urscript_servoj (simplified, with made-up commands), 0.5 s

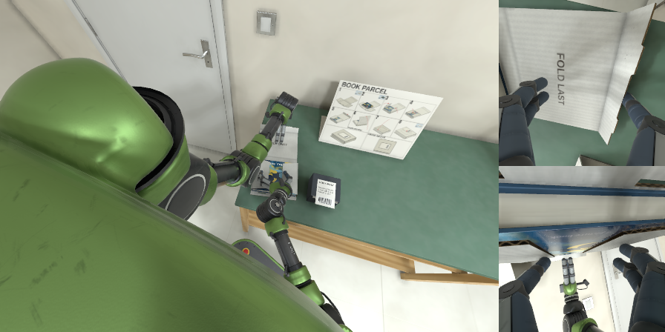R joints -60 0 92 -59 -60 -35, 446 211 47, 56 66 -49, -73 68 8, 97, tips 0 -56 145, 12 62 145, -12 55 147. L joints 10 29 69 -12 -70 -156, 662 333 36, -13 -8 -99, 84 52 -16, 107, tips 0 66 144, 12 -58 147, -12 -57 147. Torso joints 621. Base. Camera 79 42 810, 37 32 -87, 65 -76 0
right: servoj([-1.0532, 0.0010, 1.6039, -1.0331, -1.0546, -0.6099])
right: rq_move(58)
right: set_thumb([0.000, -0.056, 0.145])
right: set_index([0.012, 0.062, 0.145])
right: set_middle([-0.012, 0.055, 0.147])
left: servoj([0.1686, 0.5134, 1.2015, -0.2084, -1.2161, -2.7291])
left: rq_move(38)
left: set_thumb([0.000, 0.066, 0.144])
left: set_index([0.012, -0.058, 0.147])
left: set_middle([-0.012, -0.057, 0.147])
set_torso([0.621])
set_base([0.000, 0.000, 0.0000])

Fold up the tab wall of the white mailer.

right: servoj([-1.0368, 0.0098, 1.5608, -1.0017, -1.0388, -0.6135])
right: rq_move(65)
right: set_thumb([0.000, -0.056, 0.146])
right: set_index([0.012, 0.055, 0.147])
left: servoj([0.1453, 0.4176, 1.3442, -0.2427, -1.2093, -2.7085])
left: rq_move(73)
left: set_thumb([0.000, 0.050, 0.147])
left: set_middle([-0.012, -0.058, 0.147])
set_torso([0.620])
set_base([0.000, 0.000, -0.0001])
